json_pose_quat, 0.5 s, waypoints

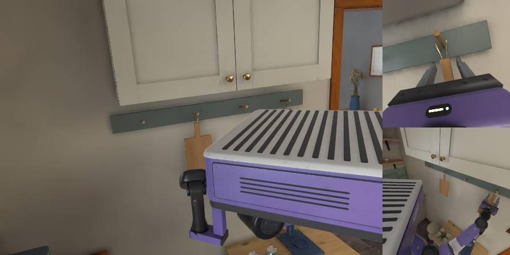R 369 -793 1530, 67 -67 31, -70 -71 0, 60. Camera 97 776 1888, 48 -84 -26, -88 -47 -9
{"arm": {"position": [0.369, -0.793, 1.530], "rotation": [0.307, 0.543, -0.226, 0.748], "gripper": 0.060}}

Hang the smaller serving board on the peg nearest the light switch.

{"arm": {"position": [0.316, -0.740, 1.536], "rotation": [0.306, 0.543, -0.225, 0.748]}}
